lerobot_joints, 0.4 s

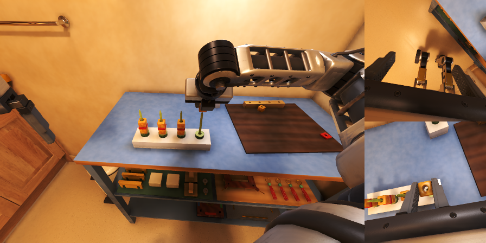R joints 93 60 -83 134 -120 103 97, 423 -263 1002, 54 -30 -79, -49 -87 0, 25. L joints 110 45 -87 108 -71 101 -115, 397 169 1054, 0 0 -100, 0 -100 0, 110. Torso joints 370. Camera 116 -38 1252, 68 -34 -65, -44 -90 0
{"right_j1.pos": 92.6, "right_j2.pos": 60.4, "right_j3.pos": -82.5, "right_j4.pos": 134.1, "right_j5.pos": -120.2, "right_j6.pos": 102.9, "right_j7.pos": 96.8, "right_grip.pos": 23, "left_j1.pos": 109.6, "left_j2.pos": 44.6, "left_j3.pos": -87.2, "left_j4.pos": 107.7, "left_j5.pos": -71.4, "left_j6.pos": 101.2, "left_j7.pos": -114.7, "left_grip.pos": 100, "t1.pos": 369.7}

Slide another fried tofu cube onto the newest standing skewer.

{"right_j1.pos": 88.8, "right_j2.pos": 60.7, "right_j3.pos": -84.8, "right_j4.pos": 134.5, "right_j5.pos": -125.1, "right_j6.pos": 100.5, "right_j7.pos": 98.2, "right_grip.pos": 22, "left_j1.pos": 109.6, "left_j2.pos": 44.6, "left_j3.pos": -87.2, "left_j4.pos": 107.7, "left_j5.pos": -71.4, "left_j6.pos": 101.2, "left_j7.pos": -114.7, "left_grip.pos": 100, "t1.pos": 369.6}
